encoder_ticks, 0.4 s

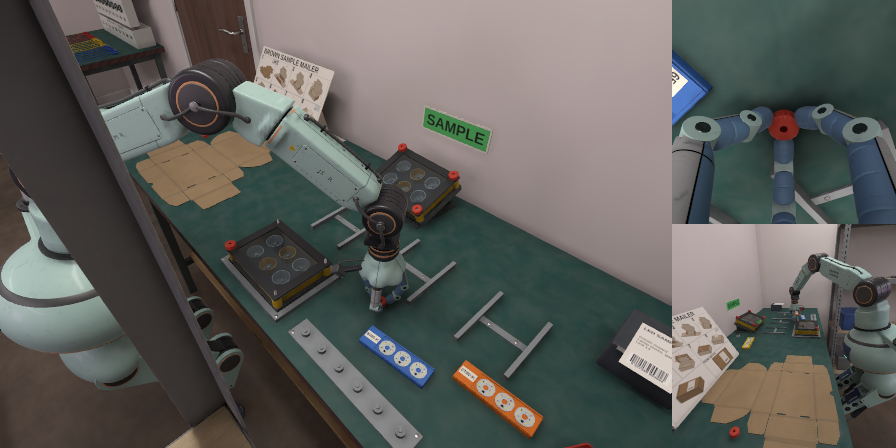R joints 51 55 68 10 50 -85, 367 -497 16, 0 -1 -100, 88 47 0, 20, tips 0 -19 146, 16 9 146, -15 8 146. Torso joints 227. Base. Camera -36 -849 694, 48 59 -65, 76 -65 -4
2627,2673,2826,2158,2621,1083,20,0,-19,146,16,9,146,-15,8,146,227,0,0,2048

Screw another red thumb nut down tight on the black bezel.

2639,2587,2935,2165,2602,969,6,0,-8,141,0,1,138,1,-1,138,227,0,0,2048
